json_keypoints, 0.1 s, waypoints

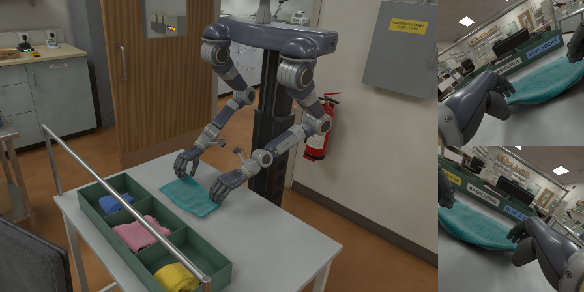R 354 -74 34, 42 20 -89, 91 0 42, 26, tips 15 26 124, 21 68 126, 4 66 125, -12 67 121, -28 70 110. L 355 112 35, 42 -21 -88, -90 1 -43, 25, tips 15 -26 124, 21 -67 125, 4 -65 126, -13 -68 121, -28 -68 110. Base. Camera 1071 847 794, -62 -63 -46, -73 69 4
{"right": {"points": [304.0, -97.7, 140.5, 333.1, -73.5, 24.3, 374.7, -73.6, 43.8], "thumb": [14.8, 25.7, 124.1], "index": [21.2, 67.5, 125.6], "middle": [4.1, 66.0, 125.2], "ring": [-12.3, 67.4, 121.3], "little": [-28.2, 70.0, 109.9]}, "left": {"points": [304.6, 137.1, 140.9, 334.2, 111.7, 25.2, 374.9, 111.5, 44.4], "thumb": [14.8, -26.2, 124.4], "index": [21.2, -67.1, 125.5], "middle": [3.8, -65.4, 125.8], "ring": [-12.7, -67.5, 121.4], "little": [-28.4, -67.7, 110.1]}, "base": [0.0, 0.0, 0.000]}

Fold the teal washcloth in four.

{"right": {"points": [303.0, -98.2, 142.3, 326.9, -73.9, 23.9, 377.1, -74.0, 46.9], "thumb": [14.9, 20.6, 124.3], "index": [21.1, 72.6, 125.1], "middle": [4.1, 71.8, 125.2], "ring": [-12.3, 72.5, 121.4], "little": [-27.4, 74.0, 109.0]}, "left": {"points": [303.4, 136.6, 143.2, 327.5, 111.4, 25.1, 377.4, 111.1, 48.2], "thumb": [14.6, -21.4, 124.6], "index": [21.2, -71.6, 125.3], "middle": [4.3, -71.8, 125.1], "ring": [-12.7, -72.7, 121.4], "little": [-27.3, -74.5, 108.9]}, "base": [0.0, -0.2, 0.000]}
